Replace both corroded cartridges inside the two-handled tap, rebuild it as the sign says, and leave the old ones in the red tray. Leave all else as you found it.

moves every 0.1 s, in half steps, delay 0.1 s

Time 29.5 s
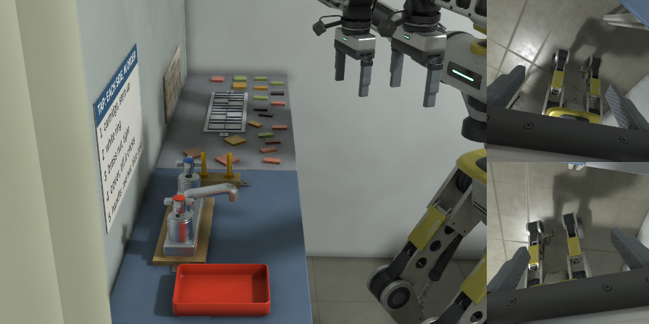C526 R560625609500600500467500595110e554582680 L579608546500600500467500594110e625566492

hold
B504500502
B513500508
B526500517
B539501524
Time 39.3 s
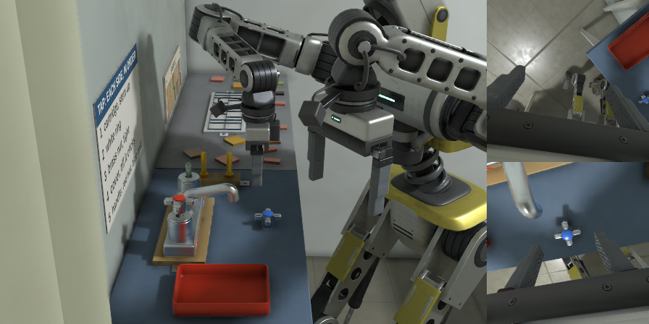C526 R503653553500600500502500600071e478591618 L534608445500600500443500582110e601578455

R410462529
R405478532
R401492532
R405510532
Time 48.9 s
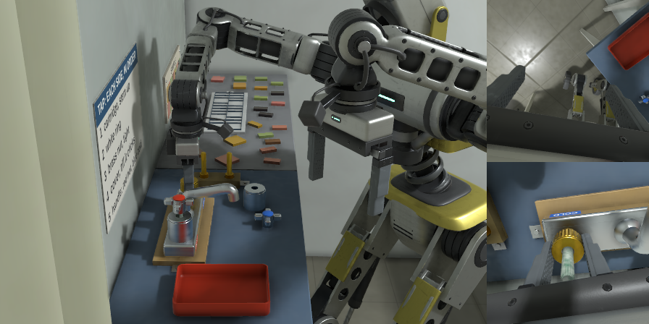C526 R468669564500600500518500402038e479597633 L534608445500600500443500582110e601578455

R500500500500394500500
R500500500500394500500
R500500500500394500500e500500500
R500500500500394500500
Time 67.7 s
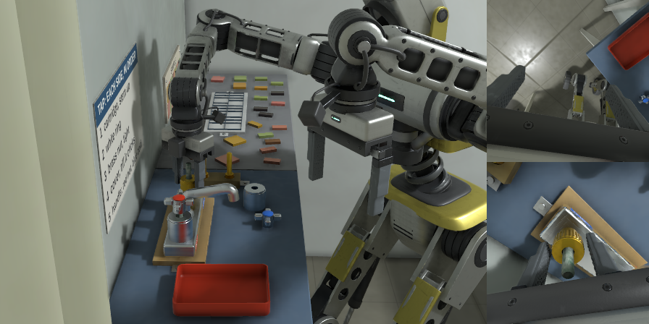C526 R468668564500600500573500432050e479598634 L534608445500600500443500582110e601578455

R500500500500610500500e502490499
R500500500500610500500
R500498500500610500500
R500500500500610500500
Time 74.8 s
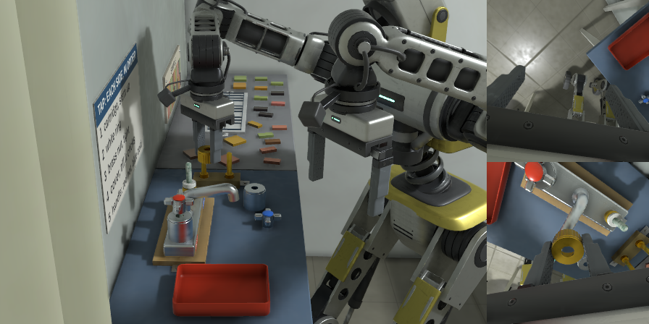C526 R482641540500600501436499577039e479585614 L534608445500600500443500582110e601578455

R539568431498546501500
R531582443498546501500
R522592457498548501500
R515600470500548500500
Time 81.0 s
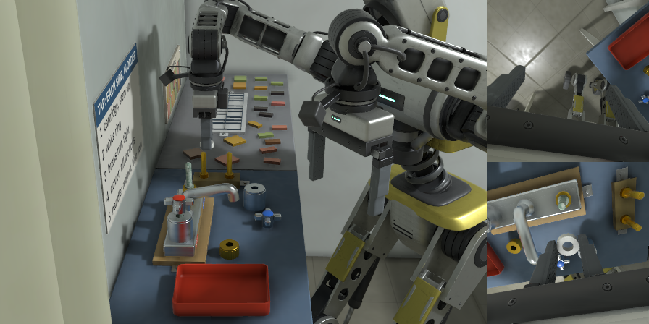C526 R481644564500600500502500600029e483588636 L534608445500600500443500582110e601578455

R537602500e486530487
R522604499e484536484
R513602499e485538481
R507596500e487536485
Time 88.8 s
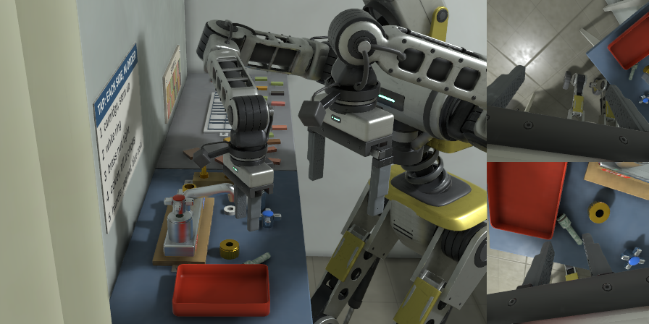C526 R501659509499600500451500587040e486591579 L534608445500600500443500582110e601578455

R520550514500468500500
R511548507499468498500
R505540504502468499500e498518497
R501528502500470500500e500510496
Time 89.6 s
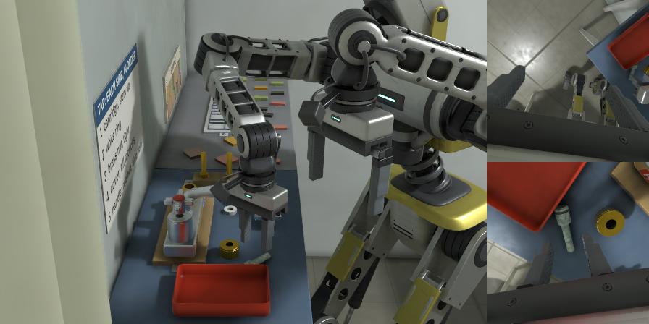C526 R504672512500600500423500564040e484598579 L534608445500600500443500582110e601578455

R500516496500506500490
R498534492500508500500
R500550496500506500500
R502554499
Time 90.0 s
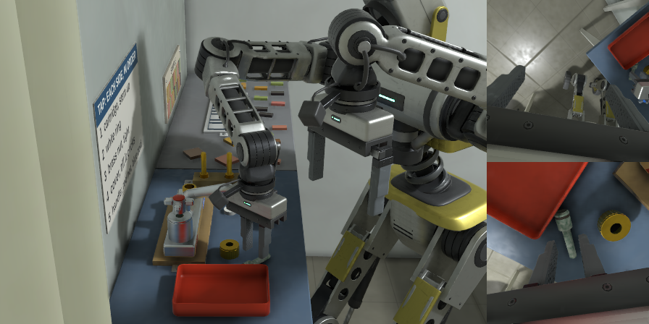C526 R504677511500600500426500567030e484600577 L534608445500600500443500582110e601578455

R500536500
hold
R500500500
R500500500500500500470
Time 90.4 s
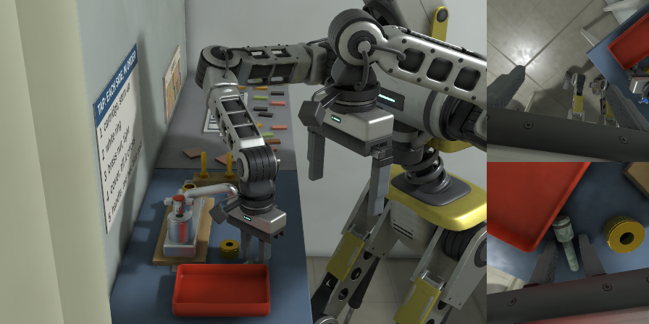C526 R504683511500600500426500567030e484604576 L534608445500600500443500582110e601578455

hold
hold
hold
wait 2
R504486502
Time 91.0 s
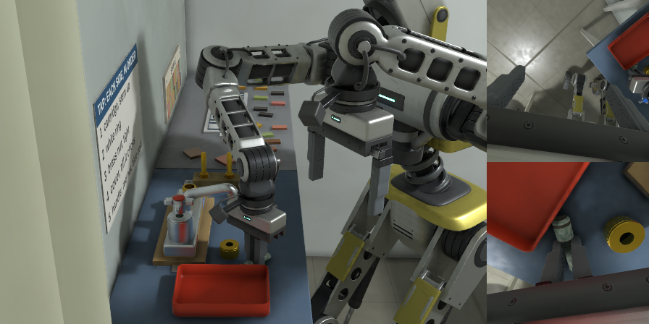C526 R504683511500600500426500567011e484604576 L534608445500600500443500582110e601578455

R505470504
R502456503
R499450498
R491450473
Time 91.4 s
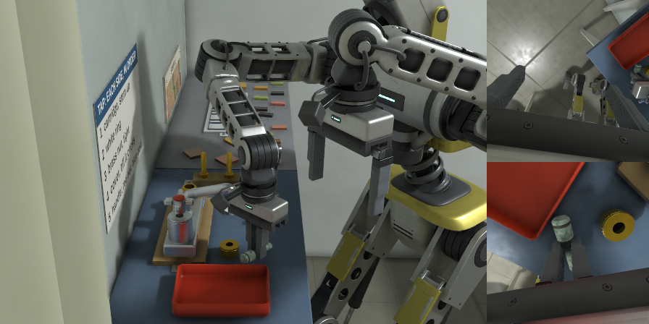C526 R505676512500600500426500567011e484601577 L534608445500600500443500582110e601578455

R481456444
R476476422
R472496412
R474520418
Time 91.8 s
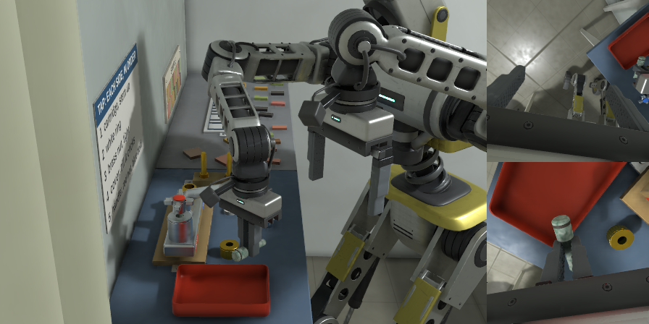C526 R501669499501600501426500567011e488600570 L534608445500600500443500582110e601578455

R478540434
R487550461
R495552487
R499542498
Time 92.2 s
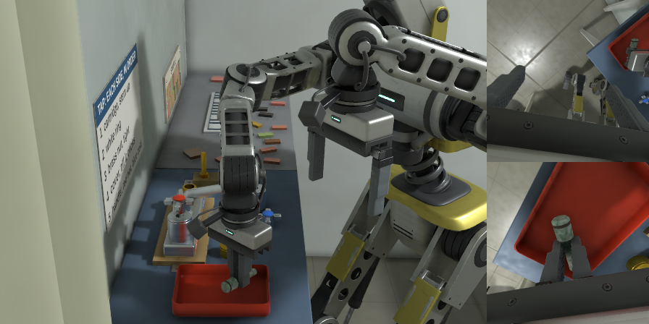C526 R497677487500600500426500567011e498608558 L534608445500600500443500582110e601578455

R500528500
R500514500
hold
hold
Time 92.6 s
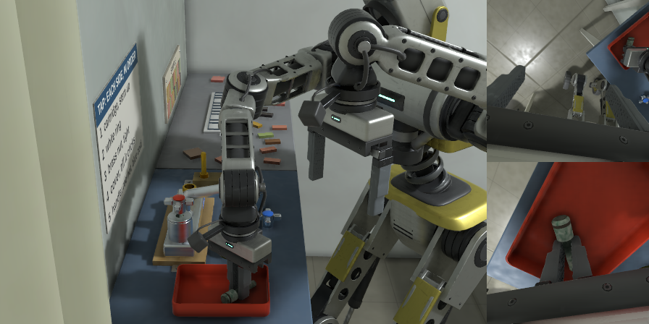C526 R497682487500600500426500567011e498612557 L534608445500600500443500582110e601578455

R500502500500500500515
hold
hold
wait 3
R500464500
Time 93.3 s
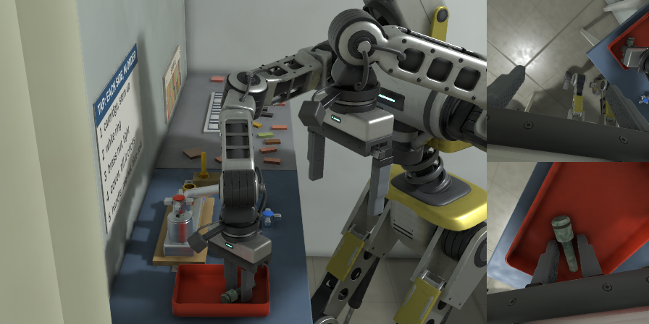C526 R497682487500600500426500567026e498612557 L534608445500600500443500582110e601578455

R499428503
R498412517500508500500
R498414536500516500500e472436539
R494426561500520500500
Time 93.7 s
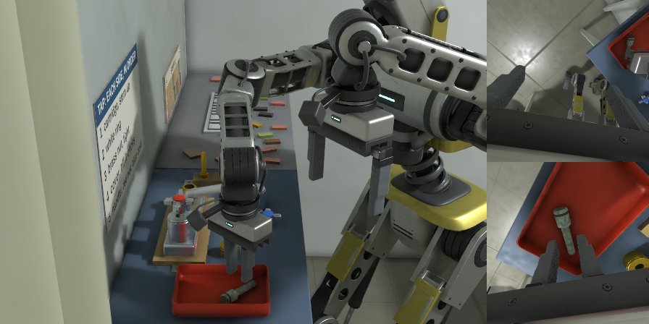C526 R497670489500600500428500569026e496605560 L534608445500600500443500582110e601578455

R494442582500522500509
R494456594500520500500
R493466599502520499500
R493474603502520499500
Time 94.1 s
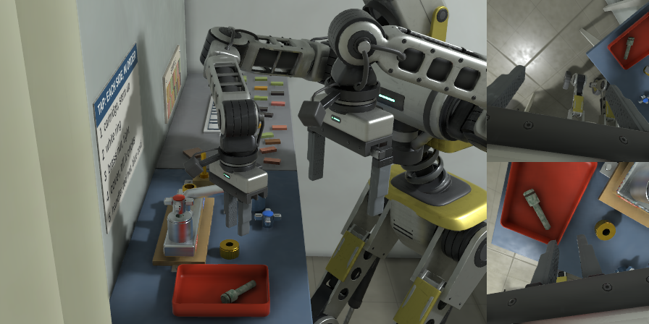C526 R496656505499600499439500579026e486592576 L534608445500600500443500582110e601578455

R491480604502520499500
R491486604502520499500e479480600
R492490606502522499500e487482602
R492492606500522500500e491494604
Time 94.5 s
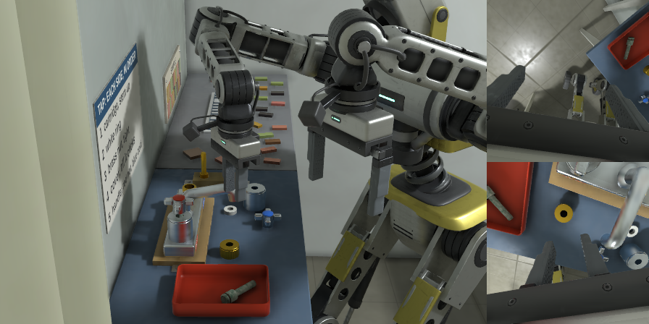C526 R494651528499600500452500588035e480587598 L534608445500600500443500582110e601578455

R492494606500520500500e498498605
R492496606502520499500
R492498606502520499500
R492500606502520499500
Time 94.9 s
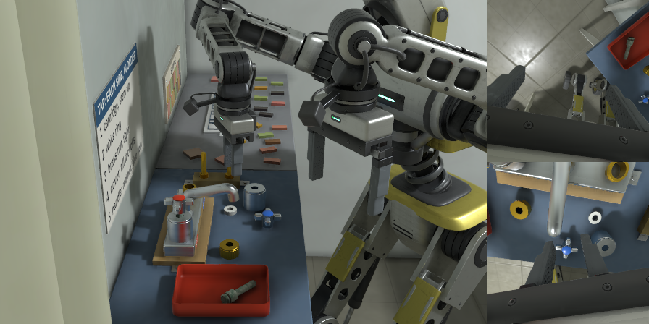C526 R492650551499600499466500594035e480586622 L534608445500600500443500582110e601578455

R492502606502520499500
R492504606502520499500
R492506606502520499500
R489514605502520499500
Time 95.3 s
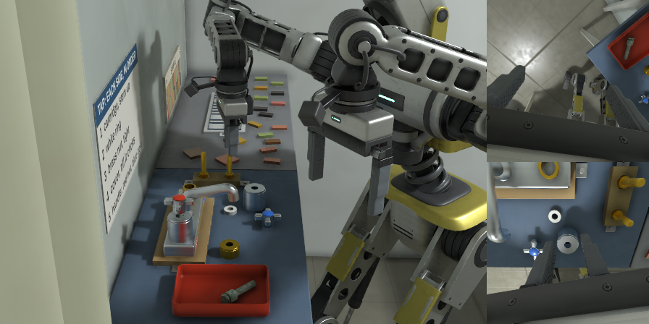C526 R491650574500600499481501598035e485594646 L534608445500600500443500582110e601578455

R491522600502520499500
R494532577502520499500
R497538550503520501500
R496526525503512501500
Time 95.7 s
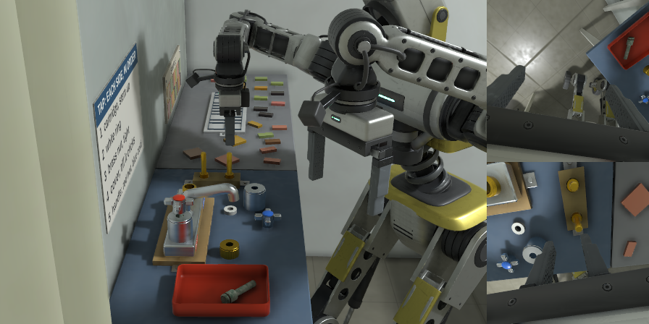C526 R490654595500600499496501600035e498607666 L534607445500600500443500582110e601578455

hold
hold
R500500500
R500506500
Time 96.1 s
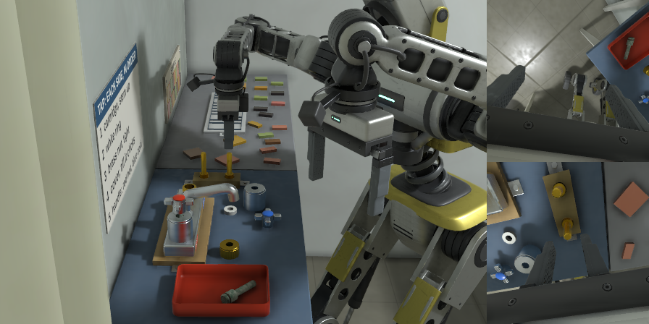C526 R489657598500600500502500600035e501609669 L534608445500600500443500582110e601578455

R502532499
R501560497
R499566498
R500554500
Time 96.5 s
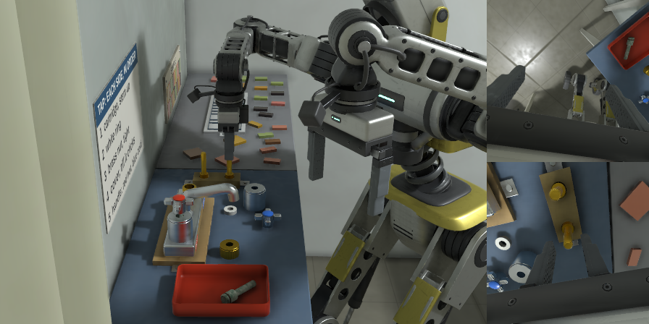C526 R489666598500600501502499600035e500610669 L534608445500600500443500582110e601578455

R500530500
R500510500
hold
hold
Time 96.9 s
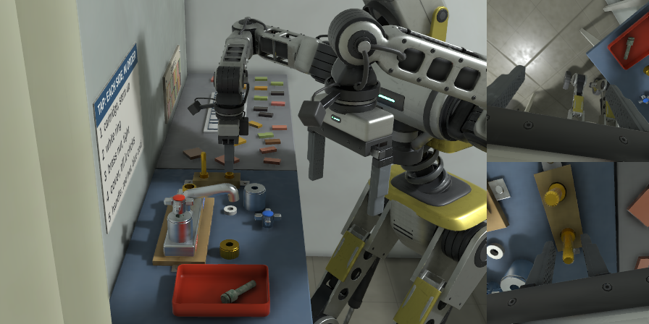C526 R489672598500600500502500600035e500611668 L534608445500600500443500582110e601578455

R500498500500500500465
hold
hold
hold
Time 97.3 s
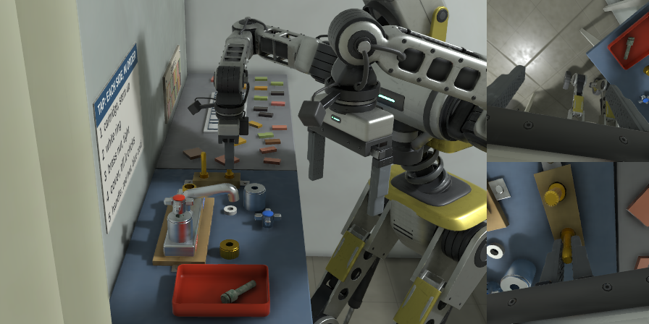C526 R489672598500600500502500600012e500611669 L534608445500600500443500582110e601578455

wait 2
R500470500
R498438497
R492422486
R482422473e474466476
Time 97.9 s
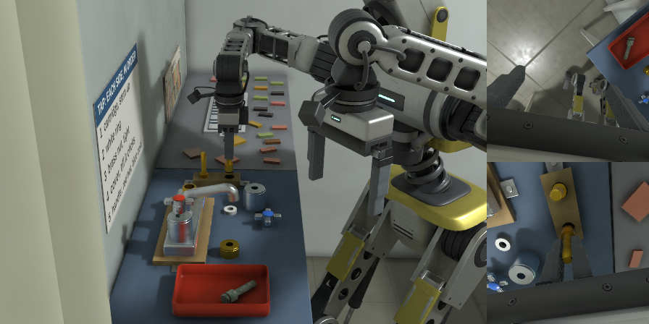C526 R489663597500600500502500600012e500610669 L534608445500600500443500582110e601578455

R469436451e459448457
R459454433e450440434
R451470422
R449484419
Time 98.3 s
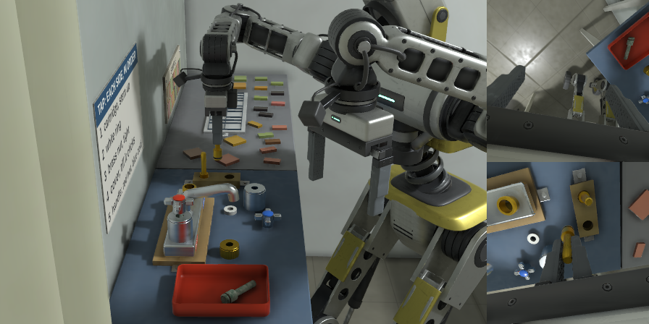C526 R482650585500600501502499600012e492600659 L534608445500600500443500582110e601578455

R449496419
R450504421
R461516437498500501500
R474526459e486496460
